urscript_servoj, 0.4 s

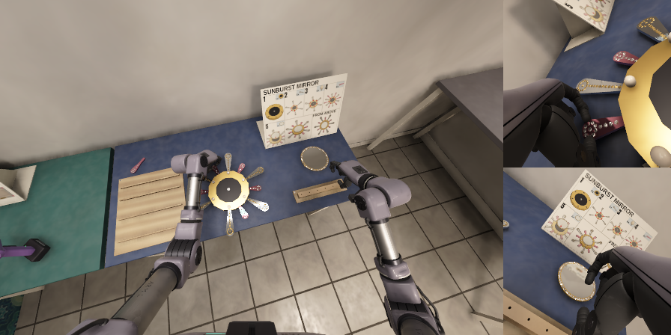R joints -6 33 121 33 -66 3, 471 -350 135, 13 4 -99, 96 25 13, 20, tips 16 22 108, 23 71 109, 5 43 74, -11 40 66, -27 38 60. L joints 20 -2 79 18 -68 -38, 574 195 3, 1 3 -100, -81 59 1, 12, tips 16 -27 109, 22 -63 110, 5 -45 63, -12 -43 55, -28 -40 51. Torso joints 634. Base. Head 0 66. Camera 220 0 786, 41 0 -91, 0 -100 0
servoj([-0.0992, 0.5780, 2.1124, 0.5837, -1.1462, 0.0488]) # right
rq_move(201) # right
set_thumb([0.016, 0.022, 0.108]) # right
set_index([0.023, 0.071, 0.109]) # right
set_middle([0.005, 0.043, 0.074]) # right
set_ring([-0.011, 0.040, 0.066]) # right
set_little([-0.027, 0.038, 0.060]) # right
servoj([0.3409, -0.0422, 1.3803, 0.3207, -1.1939, -0.6681]) # left
rq_move(222) # left
set_thumb([0.016, -0.027, 0.109]) # left
set_index([0.022, -0.063, 0.110]) # left
set_middle([0.005, -0.045, 0.063]) # left
set_ring([-0.012, -0.043, 0.055]) # left
set_little([-0.028, -0.040, 0.051]) # left
set_torso([0.634])
set_base([0.000, 0.000, 0.0000])
set_head([0.0009, 1.1501])

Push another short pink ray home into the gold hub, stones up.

servoj([-0.1010, 0.5802, 2.1131, 0.5843, -1.1448, 0.0501]) # right
set_thumb([0.016, 0.022, 0.109]) # right
set_middle([0.005, 0.044, 0.073]) # right
set_ring([-0.012, 0.041, 0.065]) # right
servoj([0.3298, -0.0481, 1.3958, 0.3144, -1.1970, -0.6651]) # left
rq_move(255) # left
set_thumb([0.020, -0.045, 0.100]) # left
set_index([0.021, -0.047, 0.101]) # left
set_middle([0.005, -0.044, 0.064]) # left
set_ring([-0.012, -0.042, 0.056]) # left
